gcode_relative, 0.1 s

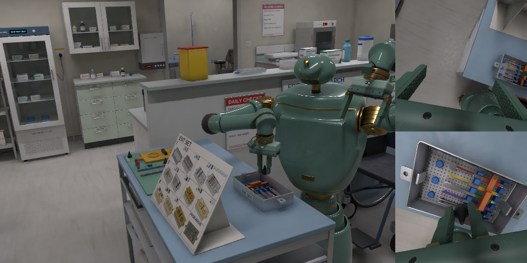R 426 -82 119, 0 -1 -100, 8 -100 1, 23. L 477 262 388, 41 -17 -90, -38 -93 1, 110. Base. Camera 1574 505 679, -75 -60 -29, -61 79 -5

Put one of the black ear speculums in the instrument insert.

T1 G91 G1 X2.0 Y21.5 Z-9.7 A0.1 B0.2 C0.9 S13.4
